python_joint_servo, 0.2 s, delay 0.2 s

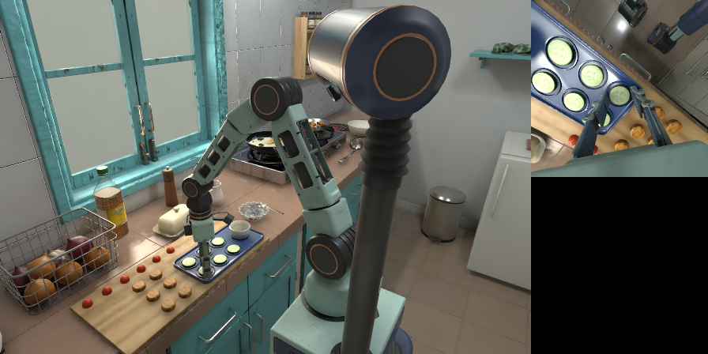R joints 8 25 12 120 -8 37 -43, 441 21 46, 0 0 -100, -80 60 0, 49. Torso joints 319. Base. Camera -209 618 750, 52 -74 -42, -82 -58 0
arm.servo_j([0.135, 0.429, 0.216, 2.090, -0.148, 0.639, -0.747])
arm.gripper.move(0.049)
torso.move(0.319)
base.move(0.000, 0.000, 0.000)

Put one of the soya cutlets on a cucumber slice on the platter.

arm.servo_j([0.104, 0.402, 0.230, 2.036, -0.135, 0.721, -0.717])
